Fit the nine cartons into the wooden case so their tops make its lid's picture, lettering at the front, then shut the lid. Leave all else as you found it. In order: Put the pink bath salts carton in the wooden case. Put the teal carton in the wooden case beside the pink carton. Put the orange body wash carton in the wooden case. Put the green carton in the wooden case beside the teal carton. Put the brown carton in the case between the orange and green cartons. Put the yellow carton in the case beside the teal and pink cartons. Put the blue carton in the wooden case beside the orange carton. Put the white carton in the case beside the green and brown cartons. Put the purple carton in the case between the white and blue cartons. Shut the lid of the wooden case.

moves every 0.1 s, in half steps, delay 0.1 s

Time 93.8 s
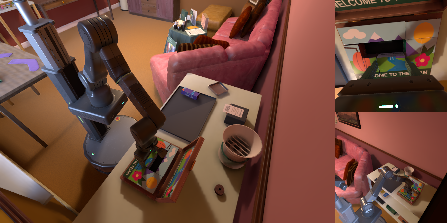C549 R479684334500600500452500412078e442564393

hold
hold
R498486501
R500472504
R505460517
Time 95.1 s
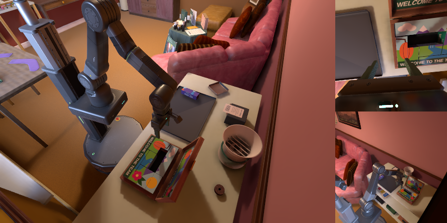C549 R497673369500600500450500413077e442555414

R557498621500504500500
R557498621500504500497
R559498621502504499500
R559498621502504499497
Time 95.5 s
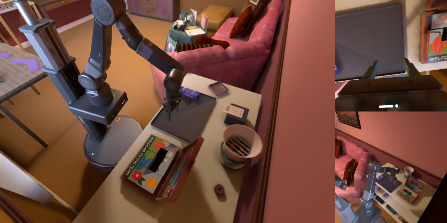C549 R509672394499600499447499415071e446554426

R559498621501504497500
R559496621501504497497
R558498619502504499500
R558500619502504499497
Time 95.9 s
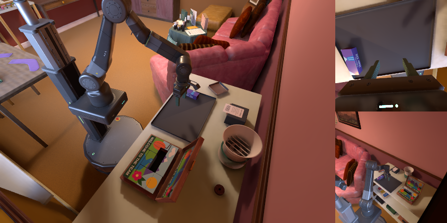C549 R522672420500600500445500417065e451556438

R558502619502504499500
R556504613500504500497
R550510605
R538516582502500499497
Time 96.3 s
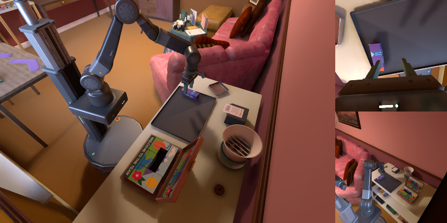C549 R535673445500600499442499418059e458561449

R526522556
R513522527502500499497
R504520509
R499512498501500497497
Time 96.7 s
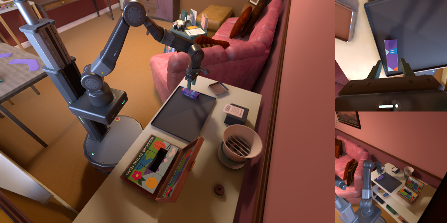C549 R540678456499600500442499418053e463567456

R497506499
R497502499500500500500
R497500499
hold
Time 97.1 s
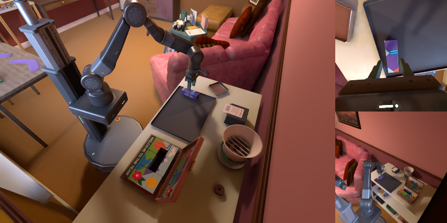C549 R540679456500600500442500418050e464567456

hold
hold
hold
R496498495
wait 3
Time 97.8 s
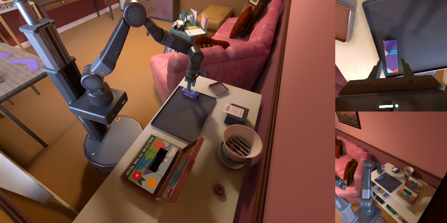C549 R539679455500600500442500418050e464567456

R497510499
R497520497
R497528497
R497528497
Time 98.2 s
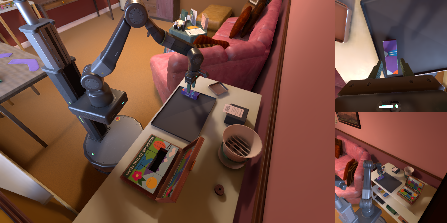C549 R539682455500600500442500418050e465568456

R497522499
R497514499
R497508499
R497506499
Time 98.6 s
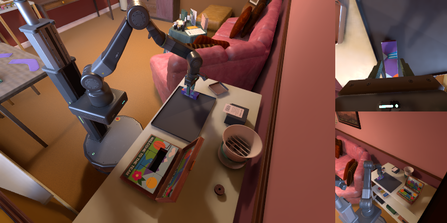C549 R539687455500600500442500418050e467570456

hold
hold
R498498501500500500497
R498498501500500500496
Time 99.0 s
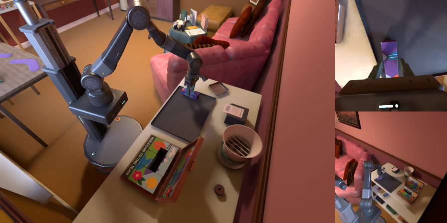C549 R539688455500600500442500418050e467570456

hold
hold
hold
R499498498500500500497
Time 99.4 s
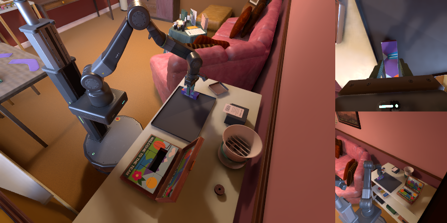C549 R539688455500600500442500418046e467571456

hold
R497498499500500500497
hold
R497498499501500497497
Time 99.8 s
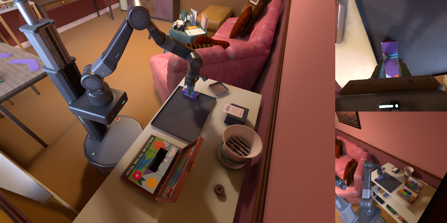C549 R539688455500600500442500418040e467571456

hold
R499498498500500500500
hold
hold
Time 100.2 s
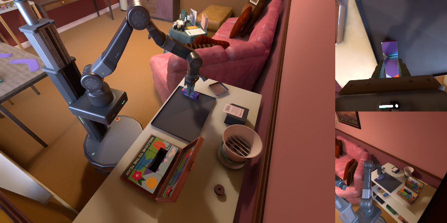C549 R539688455500600500442500418038e467570456

R497498499500500500496
R497498499500500500509
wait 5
R497482499
R497464497
R491448484
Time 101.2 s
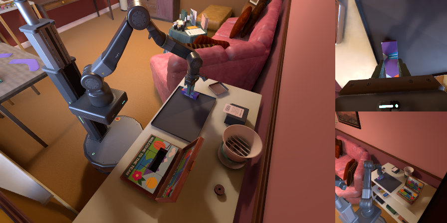C549 R539687455500600500442500418038e467570456

R485440463500504500500
R470444428500512500500
R457454397500522500500
R449468378500536500500
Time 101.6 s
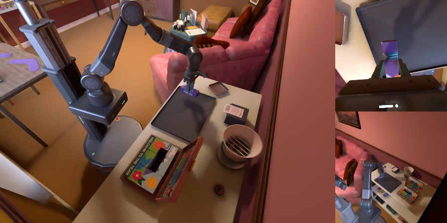C549 R536676447500600500439500421038e460564451

R448478370500548500500
R447486368500554500500
R445490367500556500500
R445492367498556501500
